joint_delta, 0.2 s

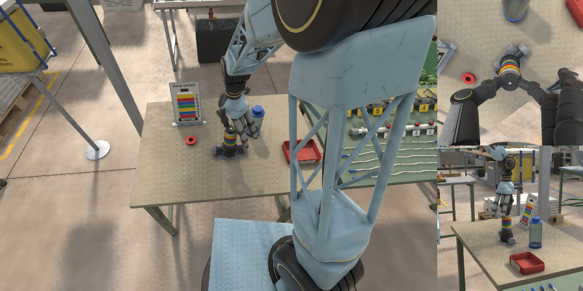R joints -36 19 -17 120 8 42 143, 562 195 193, 0 -1 -100, -63 -77 1, 30, tips 0 -28 175, 30 103 173, 0 25 178, -30 104 172. Torso joints 487. Camera 12 209 828, 58 4 -82, 7 -100 0

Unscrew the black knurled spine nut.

R542495548501478497300485t500516495i500497501m500474490r500494503
